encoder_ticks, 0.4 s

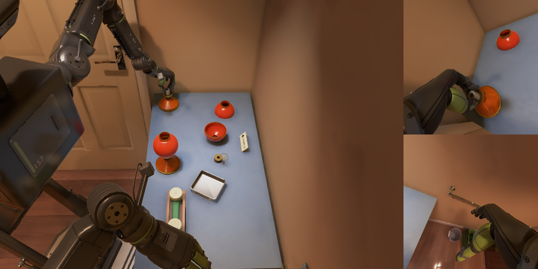R joints 77 41 -58 114 -125 99 -120, 498 -154 388, 0 0 -100, 100 0 0, 96, tips 15 -12 123, 21 106 124, 4 106 125, -13 107 122, -28 104 102. L joints 42 109 -112 102 -7 -25 143, 144 656 97, -1 0 -100, -52 -85 1, 12, tips 15 -31 124, 24 -58 125, 5 -56 125, -10 -43 56, -22 -41 51. Torso joints 437. Base. Camera 609 -373 1054, -18 63 -75, 96 29 1
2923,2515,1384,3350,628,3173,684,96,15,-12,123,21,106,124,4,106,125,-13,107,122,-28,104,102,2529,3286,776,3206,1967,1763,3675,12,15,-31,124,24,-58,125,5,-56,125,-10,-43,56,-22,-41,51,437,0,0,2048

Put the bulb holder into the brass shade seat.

2923,2514,1383,3350,628,3174,685,96,15,-12,123,21,106,124,4,106,125,-13,107,122,-28,104,102,3045,3451,538,3055,1438,2218,3566,0,16,-51,117,22,-46,121,6,-48,122,-10,-44,55,-21,-41,51,437,0,0,2048
